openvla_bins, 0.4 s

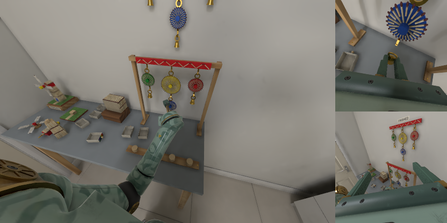R 213 -136 31, -54 -50 67, 83 -44 34, 110. L 10 46 629, -3 1 100, 100 0 3, 17. Base. Head 24 42. Camera 584, 0 -74 -67

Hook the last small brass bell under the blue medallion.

128 128 128 128 128 128 255 129 126 132 128 125 128 29 128 128 128 128 128
